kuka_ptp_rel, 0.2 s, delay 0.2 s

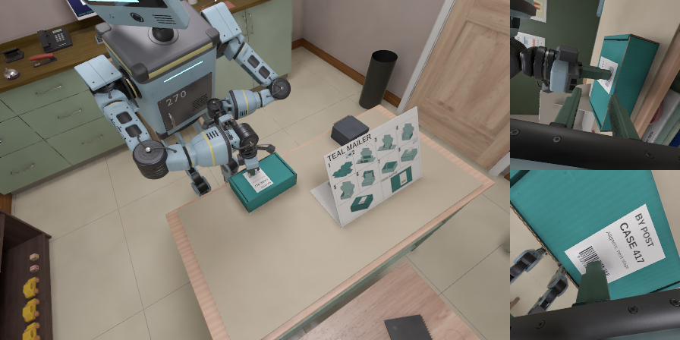R joints 100 11 -94 86 79 -82 14, 478 3 93, 0 0 -100, 88 -47 0, 0. L joints 68 25 -107 135 -40 -102 -3, 360 33 151, 95 -21 -24, -24 5 -97, 40. Torso joints 442. Base. Camera 995 -343 917, -50 35 -79, 67 74 -10

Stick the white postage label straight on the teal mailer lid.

R: PTP_REL {A1 2.33, A2 4.57, A3 1.49, A4 4.32, A5 1.33, A6 0.52, A7 -0.64}
R: GRIP(24.0)
L: PTP_REL {A1 0.00, A2 -0.06, A3 0.03, A4 -0.08, A5 0.07, A6 0.02, A7 0.00}
